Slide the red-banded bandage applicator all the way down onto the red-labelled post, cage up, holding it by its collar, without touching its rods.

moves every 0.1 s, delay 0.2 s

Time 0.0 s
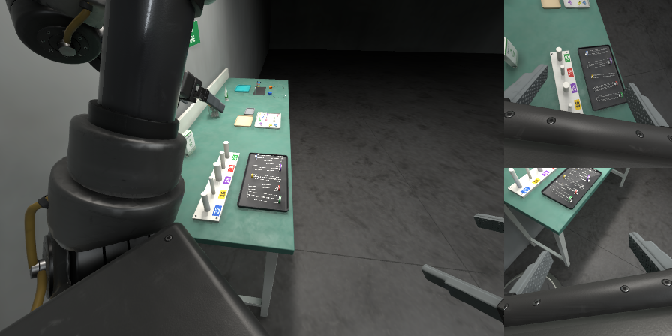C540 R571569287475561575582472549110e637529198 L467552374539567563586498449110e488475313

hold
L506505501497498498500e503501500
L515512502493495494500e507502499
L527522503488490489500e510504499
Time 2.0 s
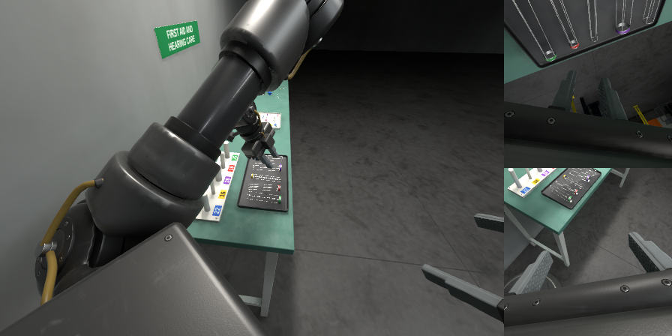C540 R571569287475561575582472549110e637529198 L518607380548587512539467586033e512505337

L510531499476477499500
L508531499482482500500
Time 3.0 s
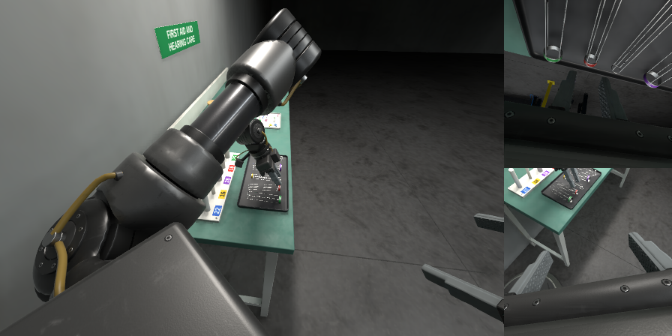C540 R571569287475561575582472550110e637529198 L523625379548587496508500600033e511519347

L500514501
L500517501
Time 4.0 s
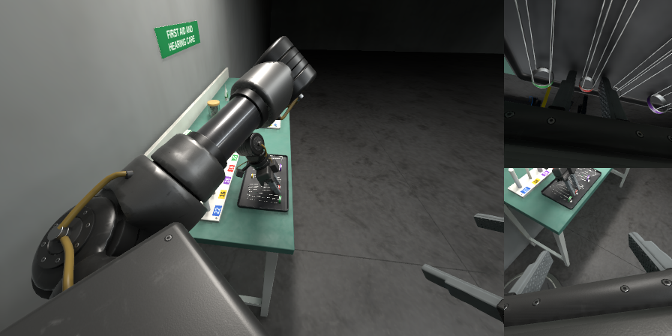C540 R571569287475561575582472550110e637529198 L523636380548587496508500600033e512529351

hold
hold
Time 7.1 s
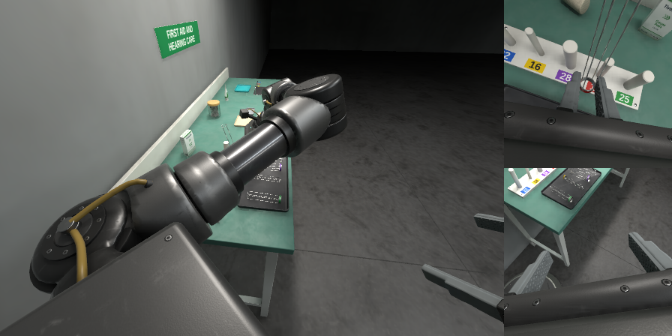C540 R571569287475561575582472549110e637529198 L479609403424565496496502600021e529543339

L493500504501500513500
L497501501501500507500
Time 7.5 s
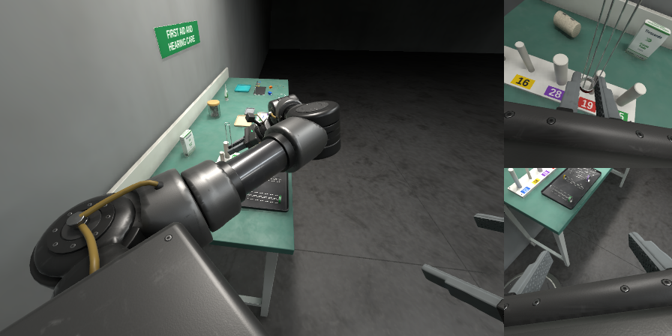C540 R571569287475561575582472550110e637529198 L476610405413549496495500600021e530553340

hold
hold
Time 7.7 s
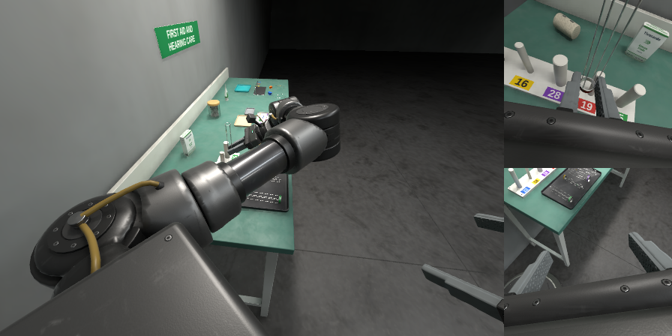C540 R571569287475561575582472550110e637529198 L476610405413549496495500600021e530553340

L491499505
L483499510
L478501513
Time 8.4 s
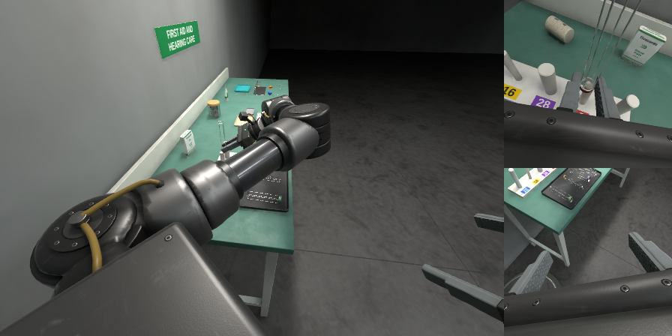C540 R571569287475561575582472550110e637529198 L467610410413549496495500600021e526555345

L500506500
L500505500
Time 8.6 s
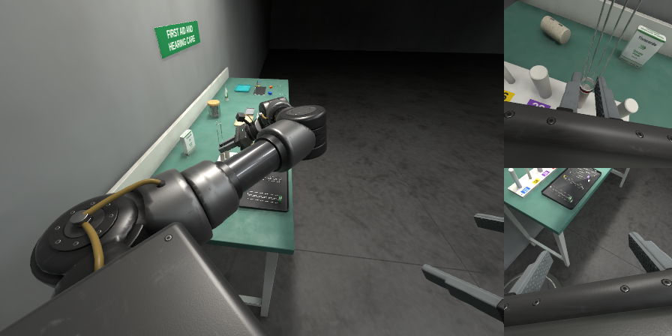C540 R571569287475561575582472550110e637529198 L466612411413549496496500600021e526557345

L499504500
L499503500
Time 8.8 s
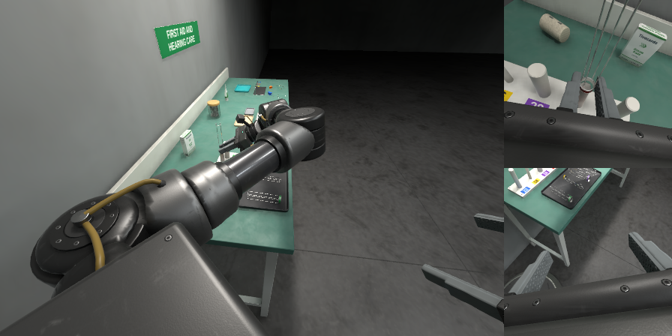C540 R571569287475561575582472550110e637529198 L466613411413549497496500600021e525557346

hold
hold
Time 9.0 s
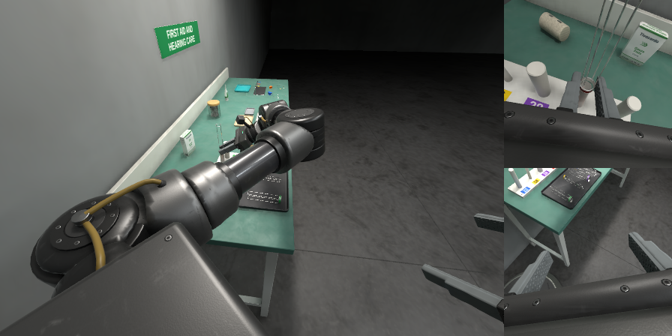C540 R571569287475561575582472550110e637529198 L466614411413549497496500600021e525558346

hold
L500509499
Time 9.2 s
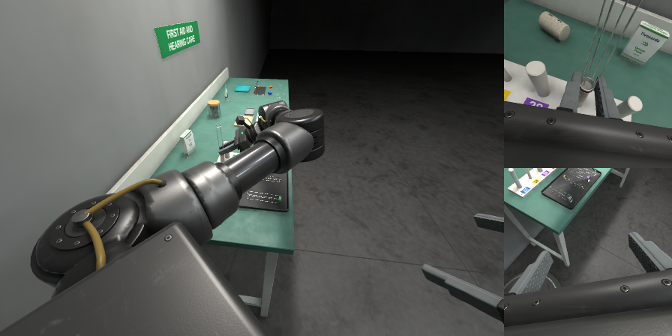C540 R571569287475561575582472550110e637529198 L466614411413549497496500600021e525558346

L500518499
L500526500
L500529501
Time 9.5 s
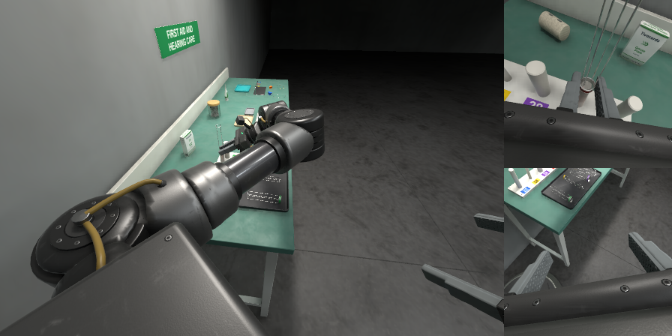C540 R571569287475561575582472550110e637529198 L466617411413549496496500600021e525560346

L500530500
L500528500
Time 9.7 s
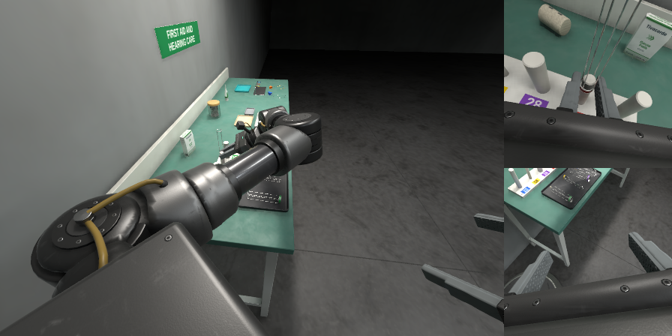C540 R571569287475561575582472550110e637529198 L466622411413549496496500600021e524563347

L500521500
L500514500
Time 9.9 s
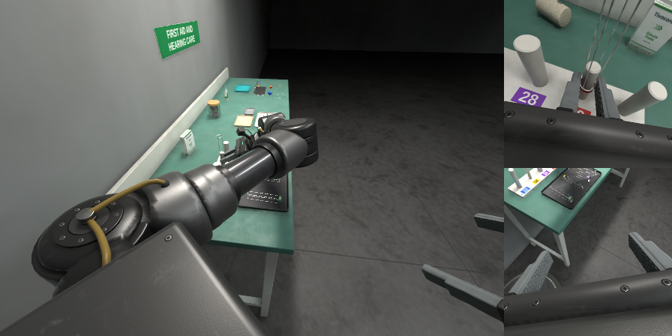C540 R571569287475561575582472550110e637529198 L466628410413549496496500600021e522566348

L500507499500500499500
hold
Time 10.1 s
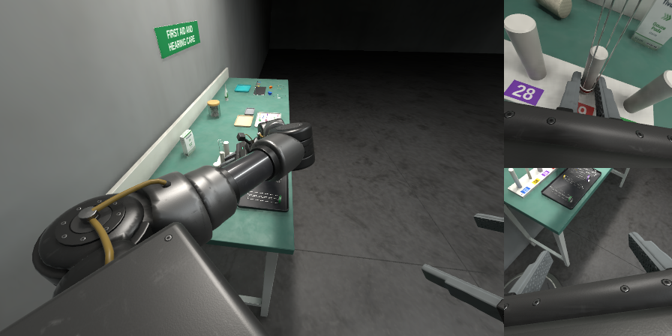C540 R571569287475561575582472550110e637529198 L466632411413548496496500600021e522568349

hold
hold
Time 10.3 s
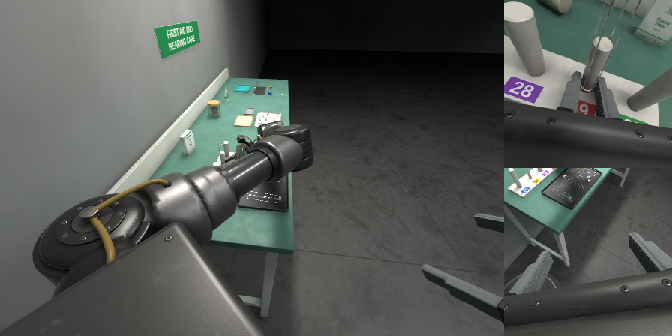C540 R571569287475561575582472550110e637529198 L466633411413549496496500600021e521568349

hold
L500500500500500500540
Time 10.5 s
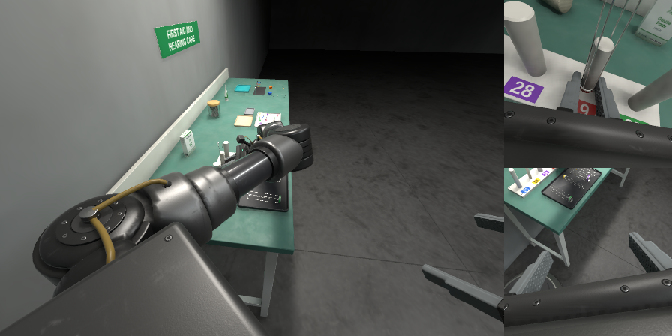C540 R571569287475561575582472550110e637529198 L466633410413549496496500600021e521568349

L500500500500500500540
L500500500500500500540
L500500500500500500527
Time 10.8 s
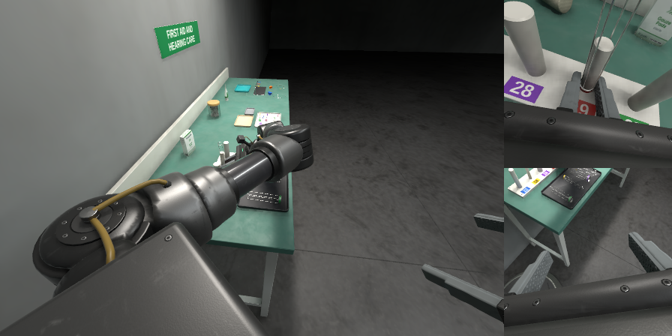C540 R571569287475561575582472550110e637529198 L466633410413549496496500600028e521568349

hold
hold
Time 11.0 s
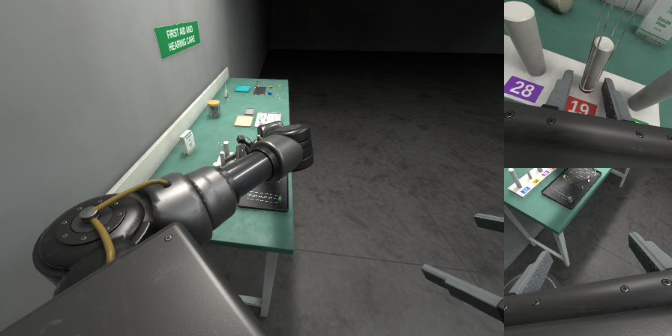C540 R571569287475561575582472550110e637529198 L466633411413549496496500600057e521568349

L504497501
L512491501
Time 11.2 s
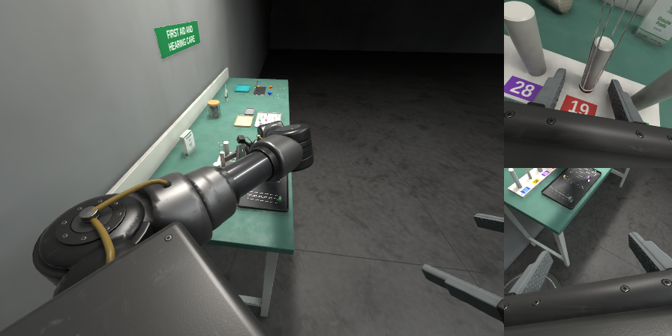C540 R571569287475561575582472550110e637529198 L466633410413549496496500600062e521568349

L522481501
L530470501
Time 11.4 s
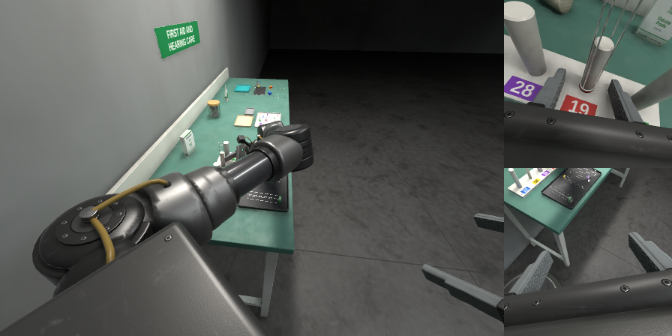C540 R571569287475561575582472550110e637529198 L467632411413549496496500600062e522567349

L533462501
L532457501
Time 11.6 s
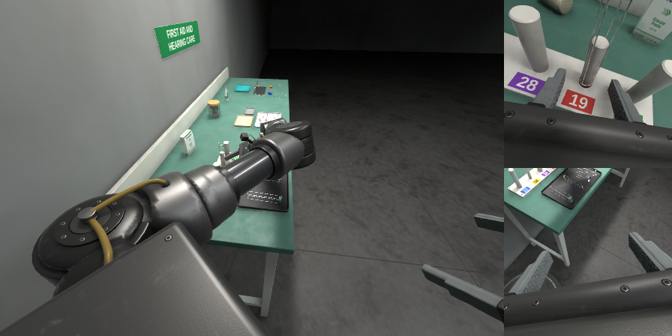C540 R571569287475561575582472550110e637529198 L472628411413549496496500600062e523562348

L525460501
L518469501
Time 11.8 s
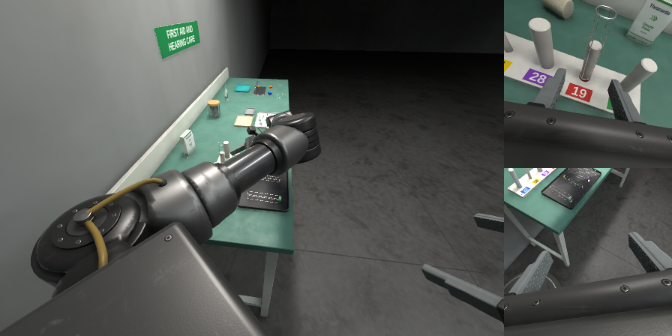C540 R571569287475561575582472549110e637529198 L479620411413549497496500600062e524556347

L510480500
L504491500
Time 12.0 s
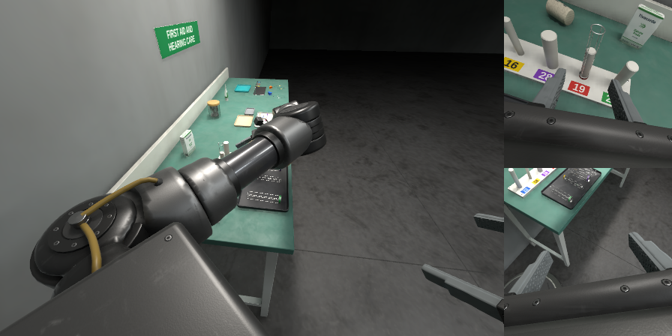C540 R571569287475561575582472550110e637529198 L484612412413549496496500600062e524551346

hold
L500500500
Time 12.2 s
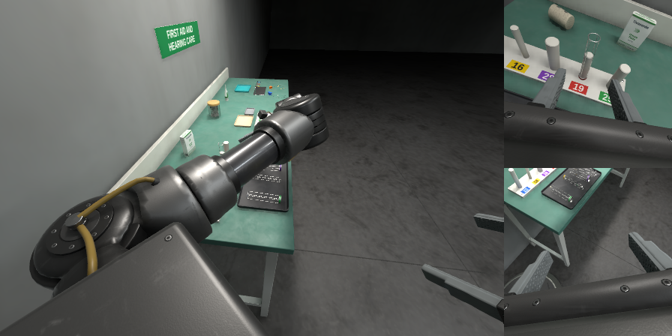C540 R571569287475561575582472550110e637529198 L486608411413549496496500600062e524550346

hold
hold
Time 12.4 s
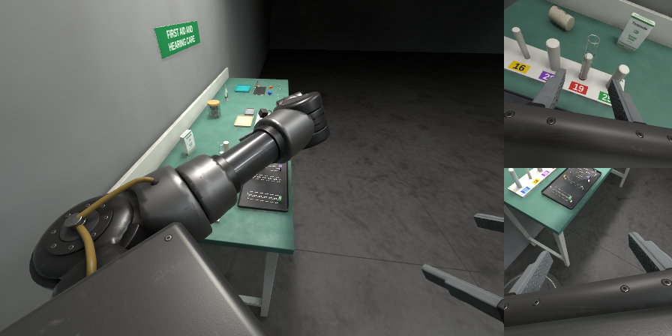C540 R571569287475561575582472550110e637529198 L486608412413549496496500600062e524550346

hold
hold
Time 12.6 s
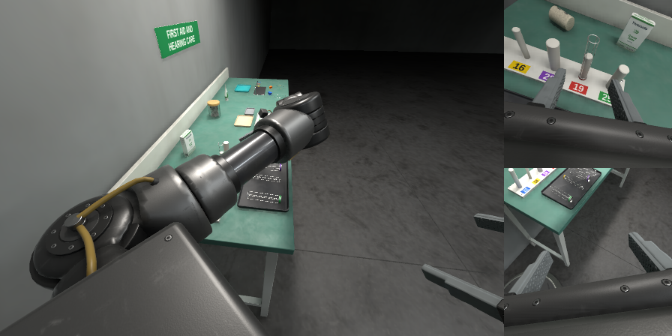C540 R571569287475561575582472550110e637529198 L486608411413549496496500600062e524550346

hold
hold
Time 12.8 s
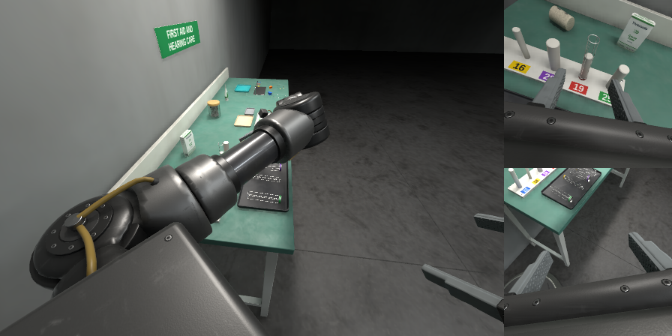C540 R571569287475561575582472550110e637529198 L486608411413549496496500600062e524550346

hold
hold
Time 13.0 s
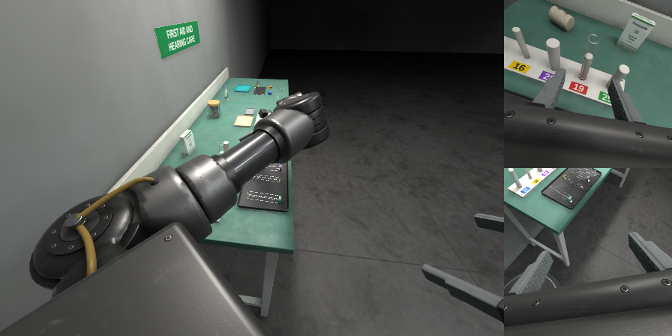C540 R571569287475561575582472550110e637529198 L486608411413549496496500600062e524550346

done
